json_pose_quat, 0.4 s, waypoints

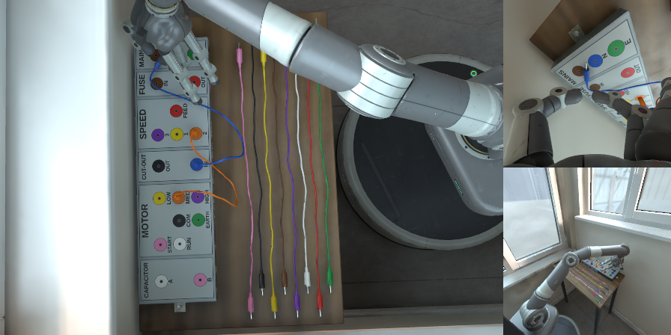R 643 -422 89, 30 16 -94, -47 88 0, 15, tips 0 -20 158, 30 124 157, 0 18 160, -30 125 157. Base. Camera 614 12 1373, -4 -11 -99, -90 43 -1
{"arm": {"position": [0.643, -0.422, 0.089], "rotation": [0.168, -0.236, 0.956, 0.044], "gripper": 0.015, "thumb": [0.000, -0.020, 0.158], "index": [0.030, 0.124, 0.157], "middle": [0.000, 0.018, 0.160], "ring": [-0.030, 0.125, 0.157]}, "base": [0.000, 0.000, 0.000]}

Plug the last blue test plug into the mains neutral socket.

{"arm": {"position": [0.642, -0.422, 0.048], "gripper": 0.016, "thumb": [0.000, -0.021, 0.158], "index": [0.030, 0.125, 0.157], "middle": [0.000, 0.019, 0.160]}}
